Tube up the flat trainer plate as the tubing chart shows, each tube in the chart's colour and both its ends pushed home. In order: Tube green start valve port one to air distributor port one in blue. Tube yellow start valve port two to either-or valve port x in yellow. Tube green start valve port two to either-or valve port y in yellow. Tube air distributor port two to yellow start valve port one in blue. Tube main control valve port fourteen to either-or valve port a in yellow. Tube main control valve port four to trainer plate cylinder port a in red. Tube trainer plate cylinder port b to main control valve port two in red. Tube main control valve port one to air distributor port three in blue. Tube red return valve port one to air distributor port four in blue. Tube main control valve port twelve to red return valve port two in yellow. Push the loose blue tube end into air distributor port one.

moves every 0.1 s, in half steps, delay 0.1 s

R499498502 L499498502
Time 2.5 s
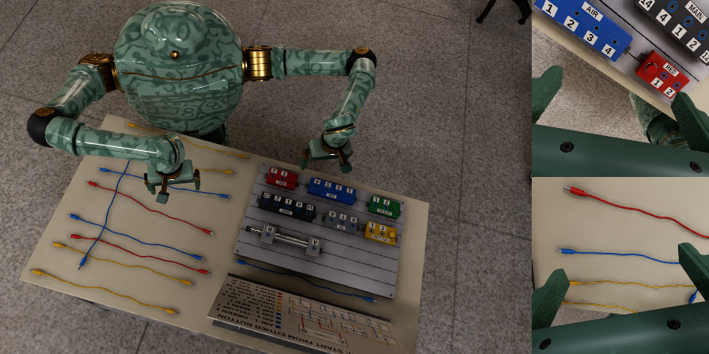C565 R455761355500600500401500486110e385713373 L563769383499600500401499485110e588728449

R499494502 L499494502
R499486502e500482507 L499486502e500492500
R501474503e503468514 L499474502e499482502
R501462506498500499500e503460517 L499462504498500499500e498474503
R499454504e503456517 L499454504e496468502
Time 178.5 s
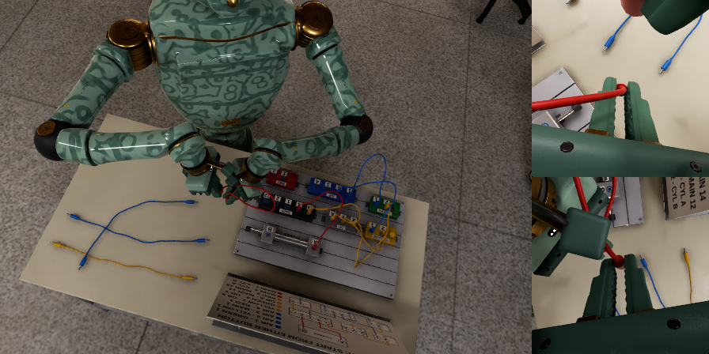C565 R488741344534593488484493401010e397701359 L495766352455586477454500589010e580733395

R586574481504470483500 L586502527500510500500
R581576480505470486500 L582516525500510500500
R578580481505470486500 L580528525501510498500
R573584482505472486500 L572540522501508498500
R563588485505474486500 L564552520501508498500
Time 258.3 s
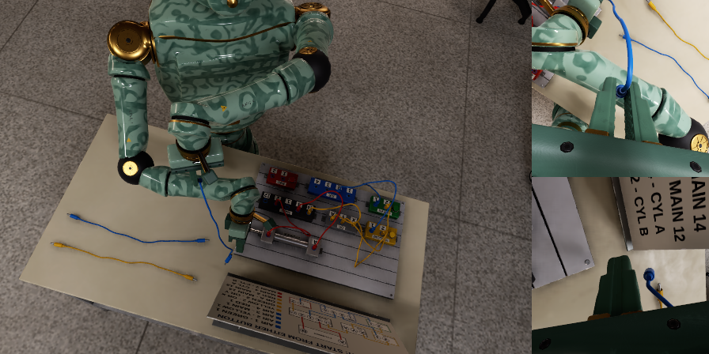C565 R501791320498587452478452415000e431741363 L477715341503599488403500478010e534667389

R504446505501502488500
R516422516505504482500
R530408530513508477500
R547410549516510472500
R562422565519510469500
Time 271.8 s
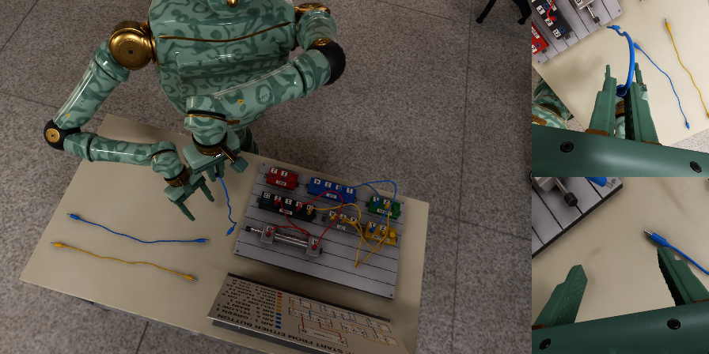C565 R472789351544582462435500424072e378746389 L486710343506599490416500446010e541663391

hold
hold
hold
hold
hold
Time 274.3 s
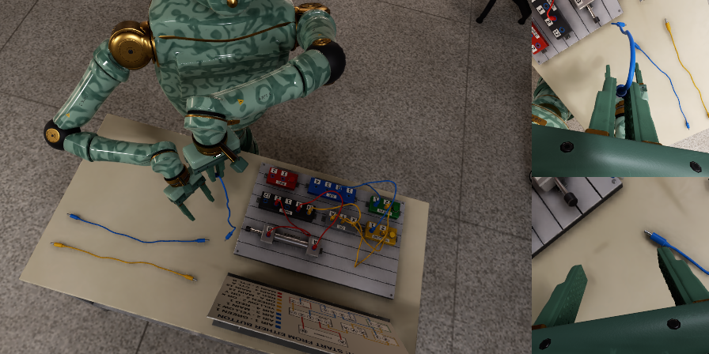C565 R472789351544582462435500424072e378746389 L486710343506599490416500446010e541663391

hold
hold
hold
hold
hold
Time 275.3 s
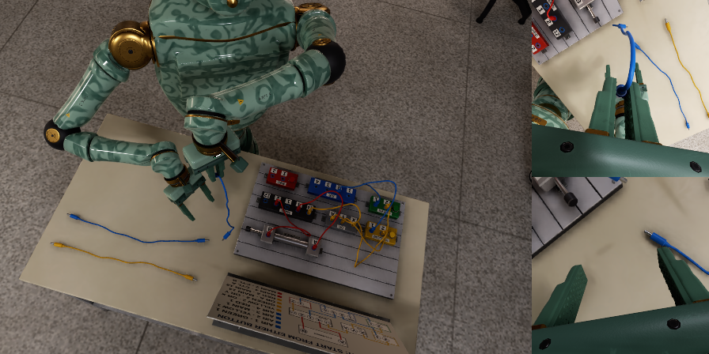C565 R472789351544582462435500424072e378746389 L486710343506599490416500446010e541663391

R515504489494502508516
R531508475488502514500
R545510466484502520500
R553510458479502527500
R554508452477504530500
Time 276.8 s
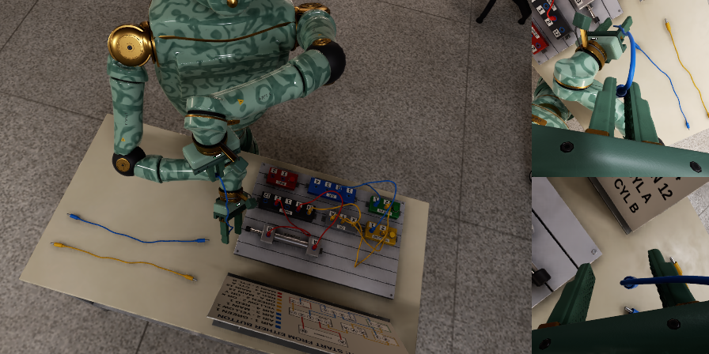C565 R495793330504573432445444438055e421759377 L486710343506599490416500446010e541663391

hold
R489498505502502501490e493498495
R481498506502504504480
R481498506504504505500
R485498507
R492498504502502501500
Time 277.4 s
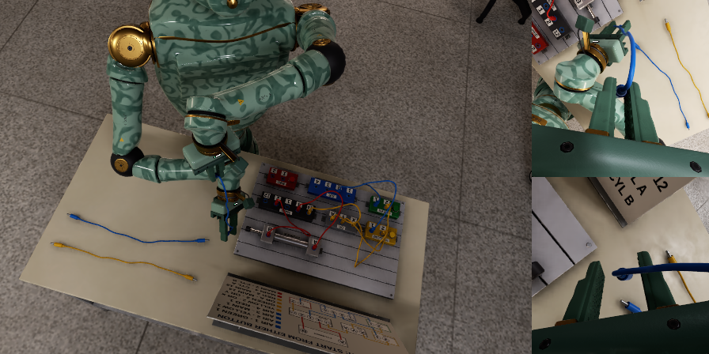C565 R492792331500574433445444438035e420759377 L486710343506599490416500446010e541663391

hold
hold
R500500500500500500465
hold
hold
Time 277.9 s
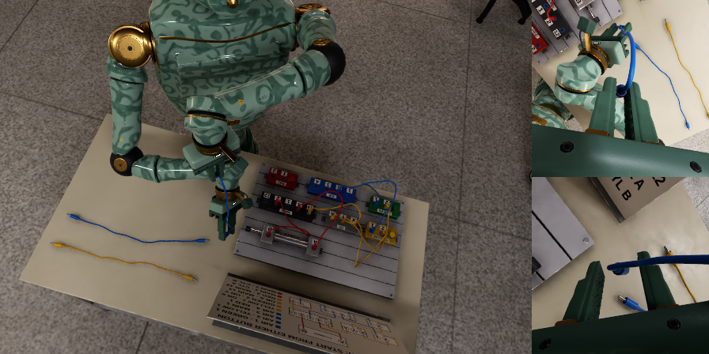C565 R491792331500575433445444438012e420759377 L487710343506599490416500446010e541663391

hold
hold
hold
hold
L507516505495508497500
L519532508491520496500
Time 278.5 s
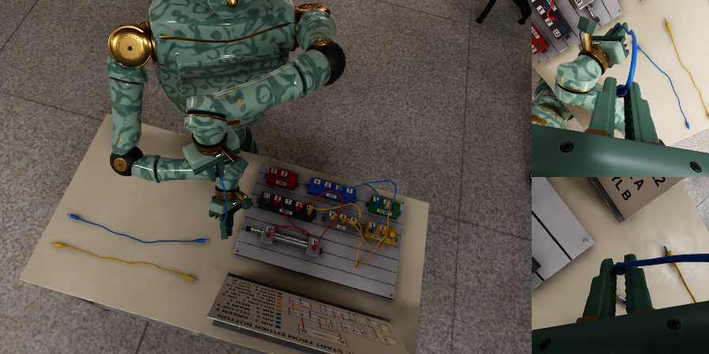C565 R491792331500575433445444438011e420759377 L487711343506599489415500447010e542663390

L540542515489536495500
R502494501 L559548523489550495500
R505466503501498498500 L576550530488556497500
R508438506503498495500 L588552534487556498500
R515430510506496492500 L593550537488552499500
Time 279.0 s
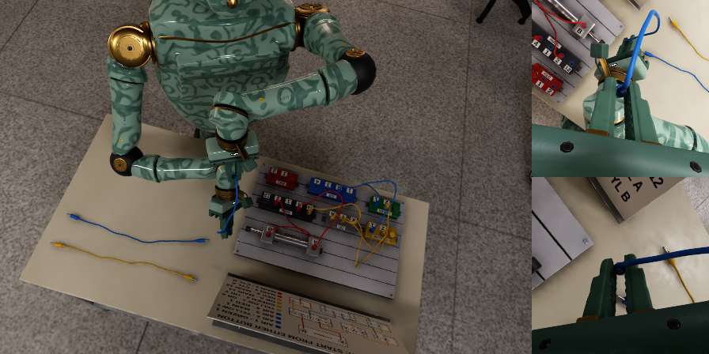C565 R491789331501575434445445437011e420759377 L499722348504597477402500481010e563669389

R523432513508494488500e517490490 L596550537491546499500
R528440516511494488500e522490489 L594550536491544499500e619580545
R532448520511494488500 L594552536490542500500
R537456520510494490500 L594554536492542502500
R540460523510494490500 L593554534492542502500
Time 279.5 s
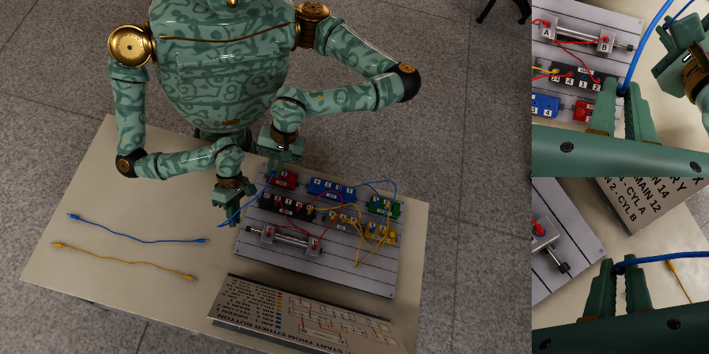C565 R499771336514580442443458429011e427757374 L528738360489593466405500531010e604694406

R544468525511494488500 L591556533491540503500
R545474526511494488500 L590558535492540504500
R547480527511494488500 L588562534492540504500
R550484529511492488500 L585564532491542506500
R552492531511492488500 L582570529493544507500
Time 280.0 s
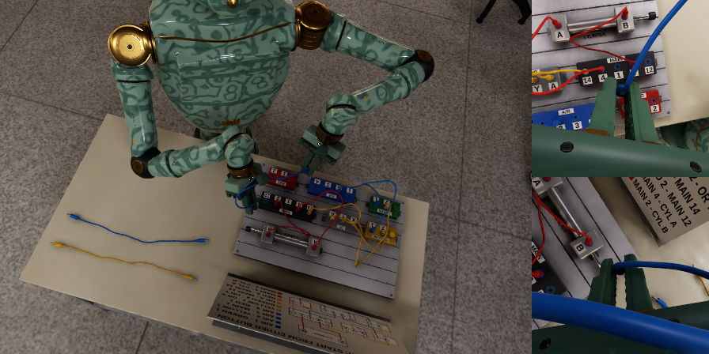C565 R510764343524583451444471423011e436756374 L550753369474590466422500562010e620708434

R553500532511492488500 L578576527493542507500
R555508533513492487500 L571582524493528507500
R555518533513492487500 L562588523492514509500
R553528532513490487500 L550598519492506509500
R553540532513490487500 L536600515492502509500
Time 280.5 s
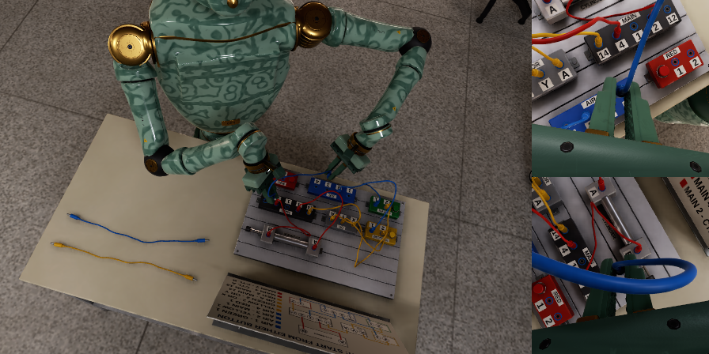C565 R526765352537585463447486416011e444757377 L571776377456585470444500583010e623711457

R550562529511492488500 L519572508
R547582527505494489500 L505538503498500503500
R532586520501498491500 L499516502
R517578514
R505560506499500497500
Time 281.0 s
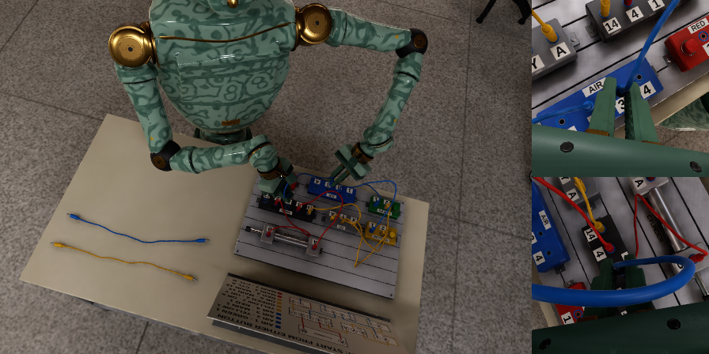C565 R539785360547584473452498413011e445764385 L576792379452581467444501583010e623715458

R501542503
R499522502498500499500
hold
hold
hold
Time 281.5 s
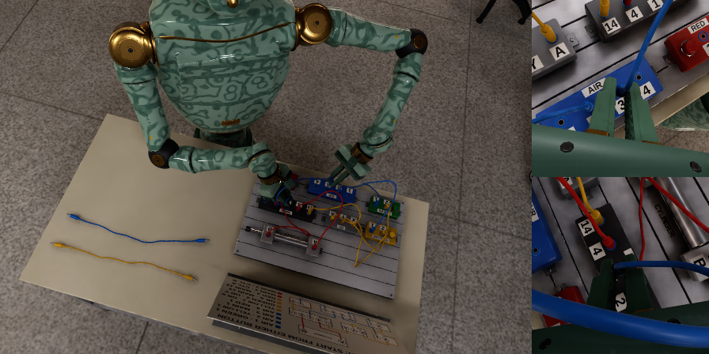C565 R539793360548583472452498412011e444765387 L576792379452581467444500583010e623715458

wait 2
R500500500 L498500499
R503504499501500498500 L497504498499502502500
R506508502502500497500 L496508495
R505510503 L496508495499502502500
R502508504 L498508499
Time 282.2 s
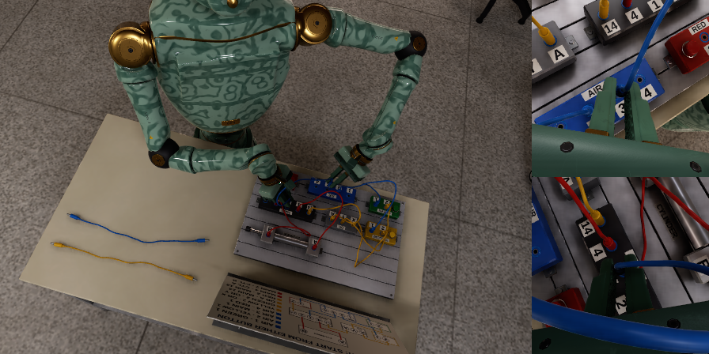C565 R540795360549583473452500413011e444765387 L575794378451581468445500584010e622716457

R499510502 L499510502
R500510500 L499510502
R500510500 L500510500
R500510500 L500510500
R499510502 L500510500
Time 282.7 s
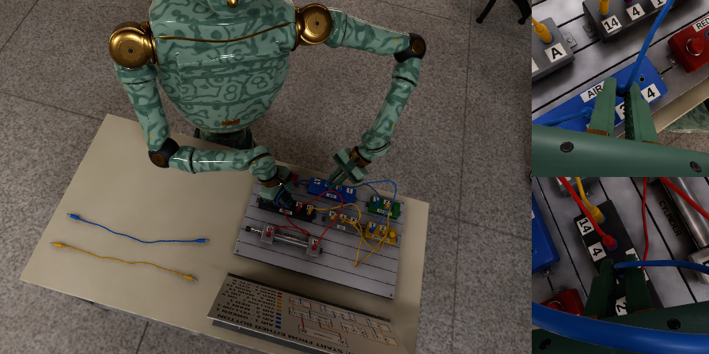C565 R541798360549583473452500413011e444766388 L575797378450580468446500584010e622718456

R499510502 L499510502
R499512502 L499510502
R500512500 L500510500
R500510500 L500510500
R498512499 L500512500
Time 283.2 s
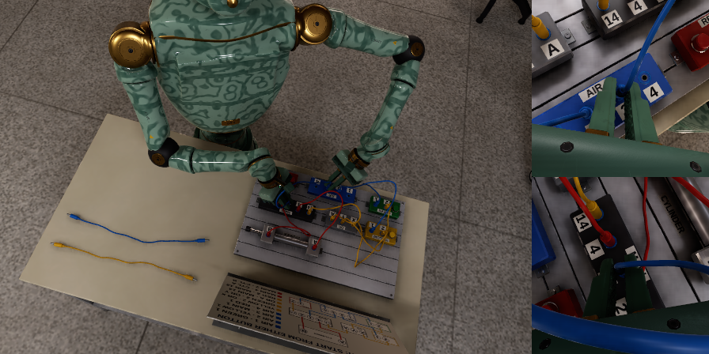C565 R541800361549583473452500412011e443766388 L575799378450581467446501584010e622719455

R498514499501500498500 L498514499
R498514499 L498514499e500500490
R500514500 L498514499
R501518498 L498516499
R501520498 L498518499
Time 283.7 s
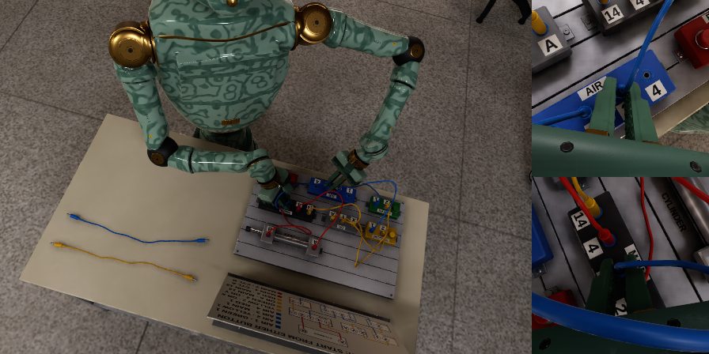C565 R540802361550582472452500412011e443767389 L575802378450580467446501584010e622719454

R501522498 L498520499
R501500498500500500500 L501500498500500500500
hold
hold
R499494497
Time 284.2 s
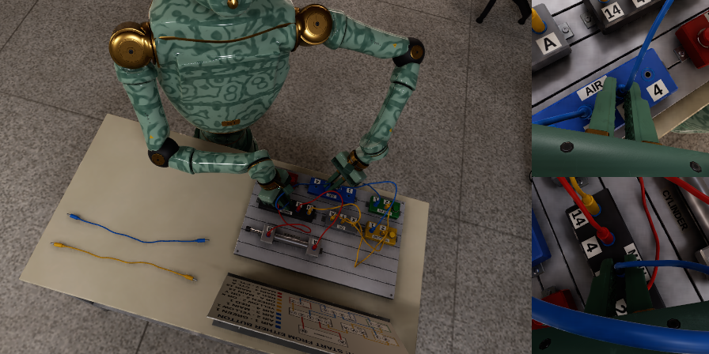C565 R540803361549583473452500412011e443767389 L575802378450580467446501584010e622720454

hold
hold
R498500499498500499500 L498506499501500498500
R498504499 L498510499
L498512499
R499506497
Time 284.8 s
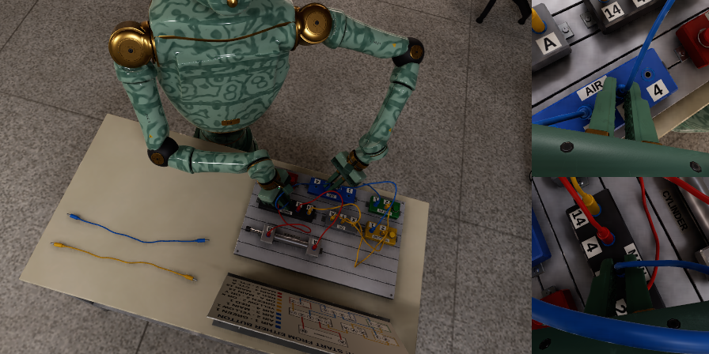C565 R540803361550582473452500412011e443767389 L575802378451581467446501584010e622720453

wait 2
R499508497
R499512497
R499518497
R499522497
R499524497
R502502497500500500500 L502502497
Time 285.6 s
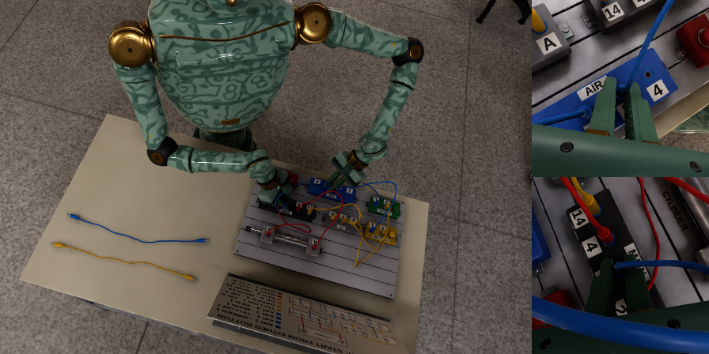C565 R540803361550582472452500412011e442767389 L575802378451581467446501584010e621720453

R499502497502500501500
hold
hold
hold
hold
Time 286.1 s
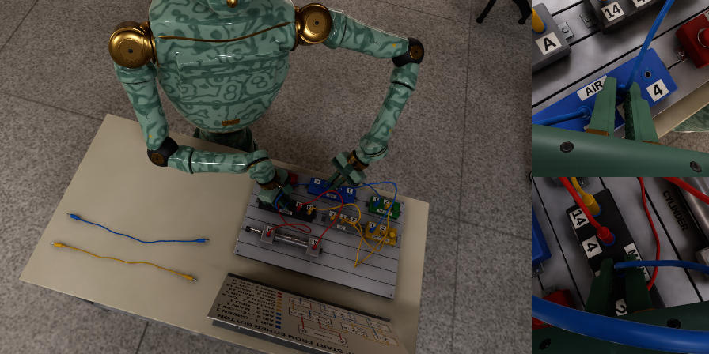C565 R540803361550582473452500412011e443767389 L575802378450581468446500584010e622720453

R499508497500502500500
R499512497
hold
hold
R501500498500500500500
hold
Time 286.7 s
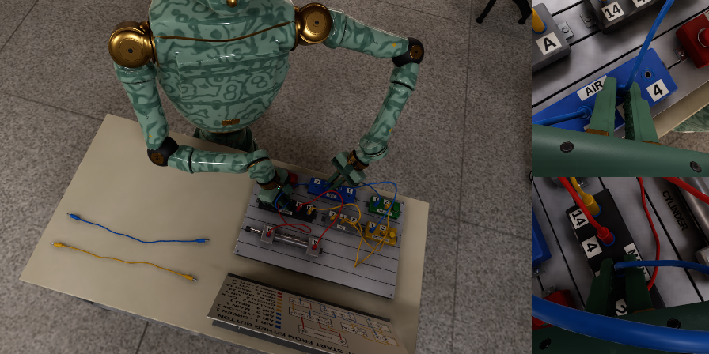C565 R540803361550582473452500412011e443767389 L575802378450581468446500584010e622720453

hold
hold
R500500500500500500500
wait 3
R500500500500500500513
hold
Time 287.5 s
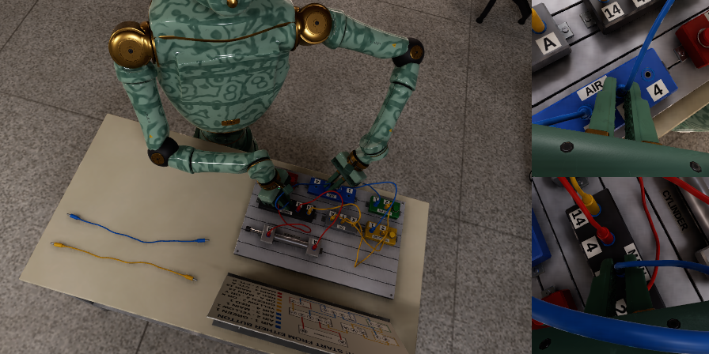C565 R541803361549583473452500412024e443767389 L575802378450581468446500584010e622720453

hold
hold
R498500499
R499492497
R499482497
R499470497
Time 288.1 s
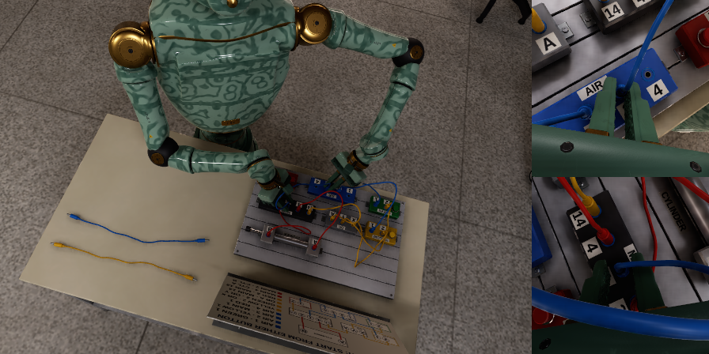C565 R540801360549583473452500412024e443767389 L575802378450581468446500584010e622720453

R500464500
R500470500
R503478499
hold
R500496500
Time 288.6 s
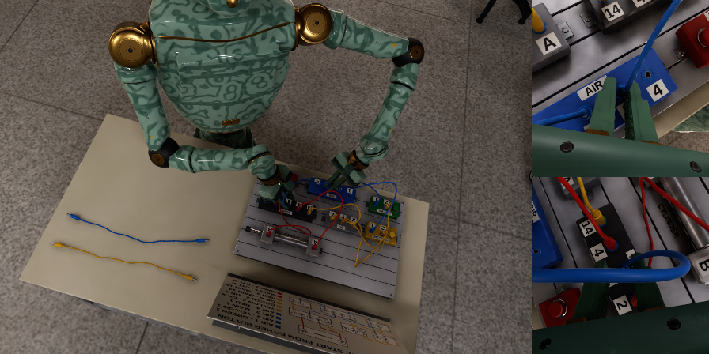C565 R540795360549583473452500412024e444766388 L575802378450581468446500584010e622720453

hold
R500500500
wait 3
R503500499
hold
hold
R498496499
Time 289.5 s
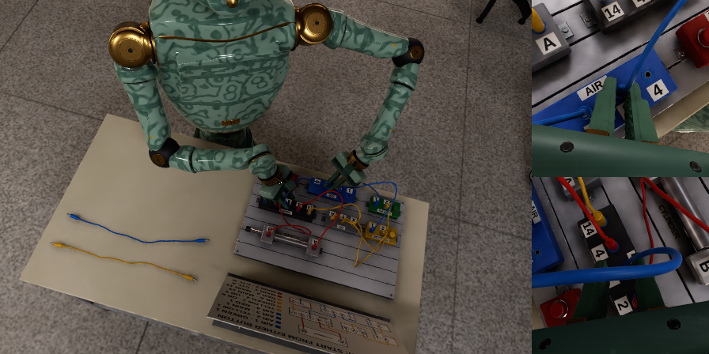C565 R541795360549583473452500412024e444766388 L575802378450581468446500584010e622720453

R493480503
R488462507
R483444508
R480434508
R483442510
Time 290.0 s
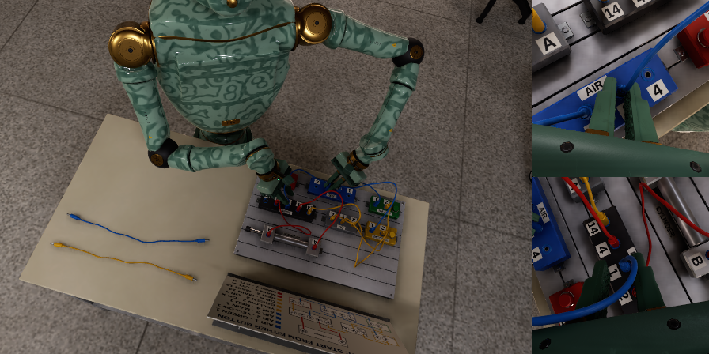C565 R538785362550583473452500412024e443765386 L575802378450581468446500584010e622720453

R488458507
R494478501
hold
R500500500
hold
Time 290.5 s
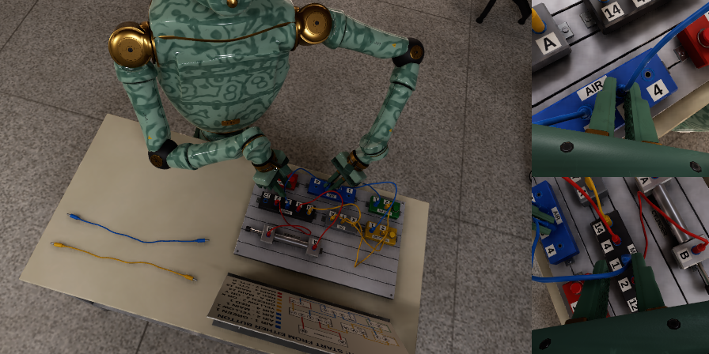C565 R535777363549583473452500412024e444765386 L575802378450581468446500584010e622720453

L500500500500500500500
hold
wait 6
L500500500500500500513
hold
hold
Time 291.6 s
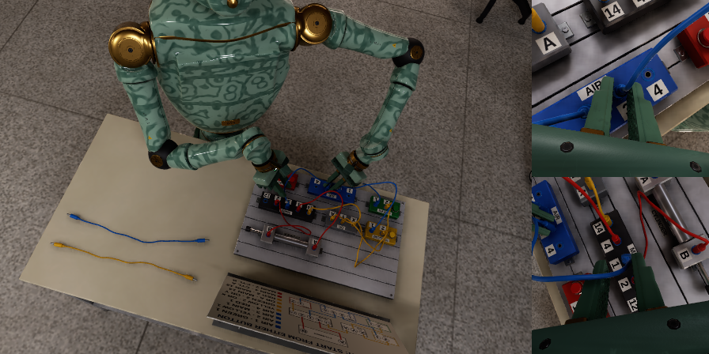C565 R535777363549583473452500412024e444765386 L575802378450581468446500584023e622720453

hold
hold
R500484500 L508488503498500499500
R500462500 L520472509
R501434503 L532452517
R499408502500500500540 L542432527
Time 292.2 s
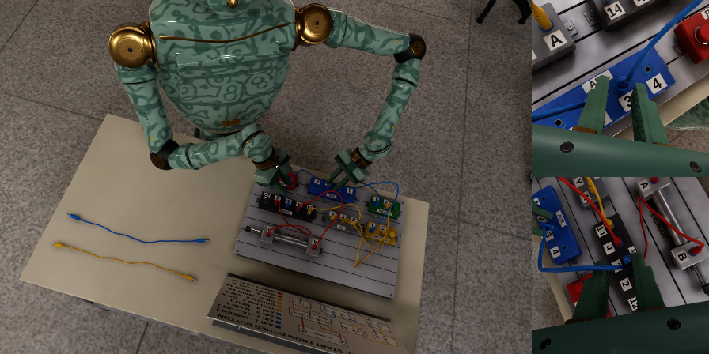C565 R535771363549583473452500412024e446764385 L578798380451581468446501584023e622718456

R499414502500500500540 L544420528
R500440500499500502540 L536412525
R500466500499500502530 L526404518
R500486500500500500500 L518400512
L510406510
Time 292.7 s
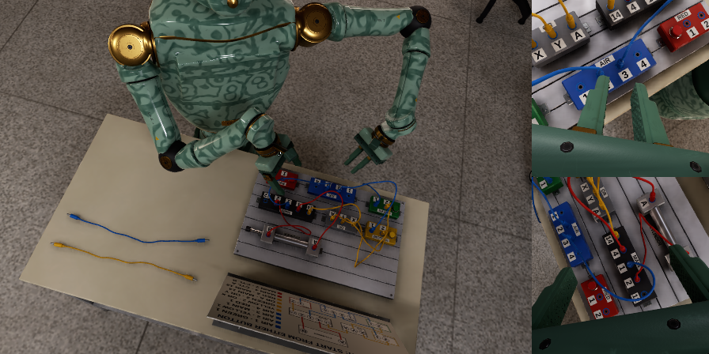C565 R536755363549583473452500412094e453756380 L588774386451581467446501584023e623705470

L505414506500500500540
L502432501500500500540
L500452500502500501540
L499470502501500503530
hold
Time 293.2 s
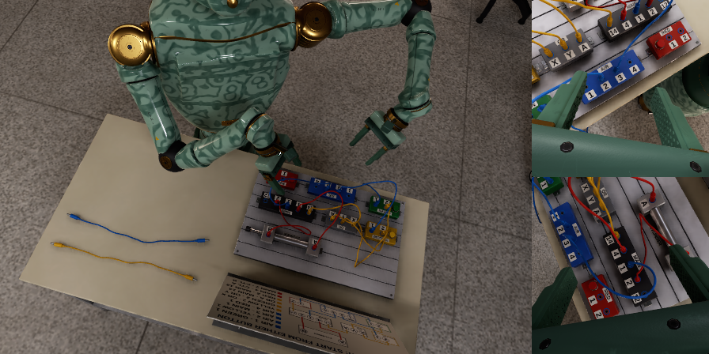C565 R536755363549583473452500412094e453756380 L589756387451581467445501584081e621700476

hold
hold
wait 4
R497500501
hold
hold
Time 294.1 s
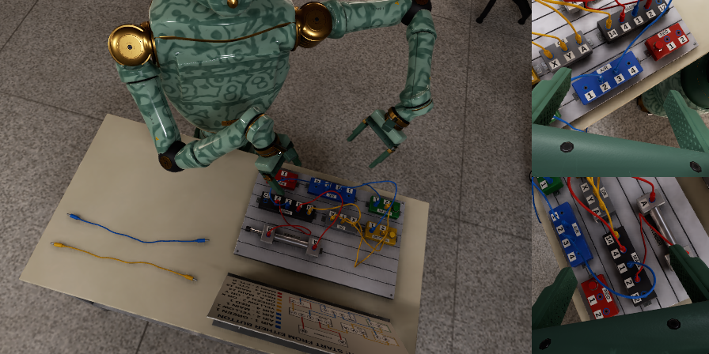C565 R535755363549583473452500412094e453756380 L589755387451580467445501584093e621699476

hold
R499498502e493490485
R501498503e477470460
Re468452447
Re467446446
R501498503e469442450
